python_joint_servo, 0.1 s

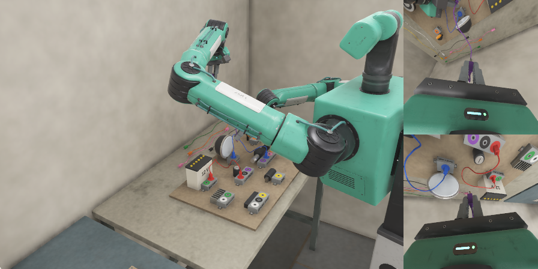R joints 72 31 -79 113 -127 69 -139, 584 6 1037, 44 40 -81, -68 74 0, 11. L joints 114 24 -92 83 99 -83 33, 676 51 1302, 32 -16 -93, 46 89 1, 11. Torso joints 712. Base. Camera -321 982 1740, 68 -58 -46, -67 -74 -6
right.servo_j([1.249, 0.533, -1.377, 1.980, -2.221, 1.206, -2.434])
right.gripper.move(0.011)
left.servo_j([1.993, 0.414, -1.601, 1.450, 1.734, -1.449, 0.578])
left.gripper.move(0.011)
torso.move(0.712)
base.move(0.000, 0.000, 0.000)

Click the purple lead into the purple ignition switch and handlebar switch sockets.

right.servo_j([1.204, 0.600, -1.402, 2.094, -2.251, 1.179, -2.447])
right.gripper.move(0.000)
left.servo_j([1.989, 0.410, -1.648, 1.555, 1.658, -1.399, 0.829])
left.gripper.move(0.000)
